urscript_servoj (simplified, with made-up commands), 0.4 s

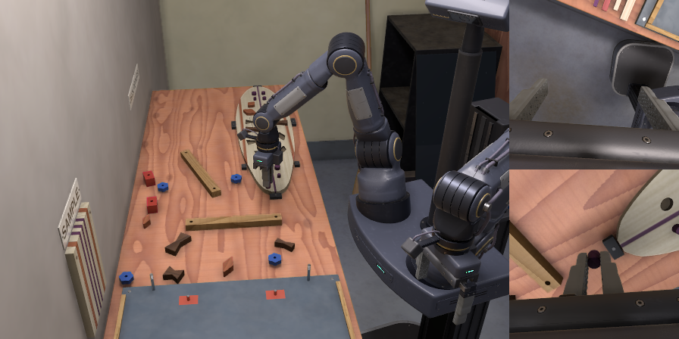R joints -40 30 -75 117 17 45 2, 357 -342 80, 0 1 -100, -69 -72 0, 14. L joints 23 -8 -1 90 -18 90 -26, 299 434 308, 0 0 -100, 0 -100 0, 110. Torso joints 532. Base. Camera 852 1043 1080, -26 -80 -54, -95 32 -2
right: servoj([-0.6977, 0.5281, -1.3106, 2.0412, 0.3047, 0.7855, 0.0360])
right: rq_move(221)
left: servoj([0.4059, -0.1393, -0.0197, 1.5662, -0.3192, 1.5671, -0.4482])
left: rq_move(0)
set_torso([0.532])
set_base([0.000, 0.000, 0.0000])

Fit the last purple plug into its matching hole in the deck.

right: servoj([-0.3889, 0.4675, -1.2527, 1.9649, 0.2731, 0.7796, -0.1900])
right: rq_move(240)
